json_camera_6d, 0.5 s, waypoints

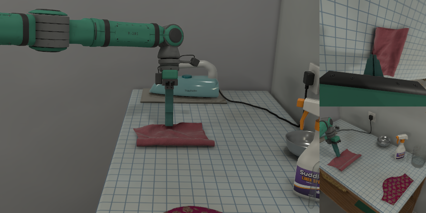R 30 51 1191, 0 100 6, 2 6 -100, 2. Camera 466, 1 -94 -33
{"arm": {"position": [0.030, 0.051, 1.191], "rotation": [1.000, 0.001, 0.021, 0.020, 0.058, -0.998], "gripper": 0.002}}

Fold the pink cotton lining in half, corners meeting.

{"arm": {"position": [0.029, 0.046, 1.191], "rotation": [1.000, 0.000, 0.023, 0.023, 0.058, -0.998], "gripper": 0.026}}
